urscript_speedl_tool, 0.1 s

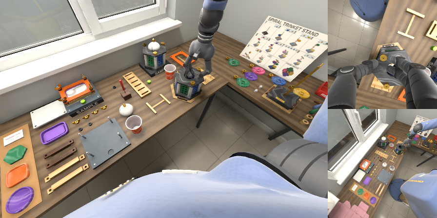R 163 443 519, -1 100 -1, -83 0 56, 22, tips 0 -23 176, 15 22 178, -15 22 178. Base. Camera 650, 0 83 56, 100 0 0

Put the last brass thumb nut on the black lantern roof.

speedl(in_tool([-0.005, -0.001, 0.003, 0.00, 0.00, 0.00]), a=5)
rq_move(216)
set_thumb([0.000, 0.000, 0.000])
set_index([0.000, 0.000, 0.000])
set_middle([0.000, 0.000, 0.000])
set_base([0.000, 0.000, 0.00])
